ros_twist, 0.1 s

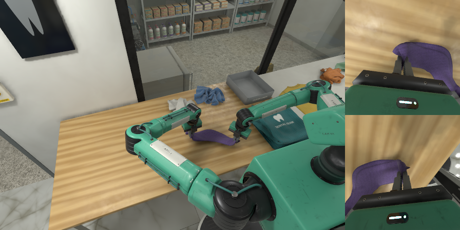R 459 -94 68, 0 0 -100, -84 -54 0, 5. L 582 149 70, -1 -1 -100, 3 -100 1, 7. Base. Camera -24 441 990, 64 -19 -74, -30 -95 -2

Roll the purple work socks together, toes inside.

right_twist: {linear: {x: 0.000, y: -0.001, z: -0.009}, angular: {x: 0.00, y: 0.00, z: 0.00}}
right_gripper: {position: 0.000}
left_twist: {linear: {x: 0.000, y: 0.000, z: 0.000}, angular: {x: 0.00, y: 0.00, z: 0.00}}
left_gripper: {position: 0.007}
cmd_vel: {linear: {x: 0.000, y: 0.000}, angular: {z: 0.00}}
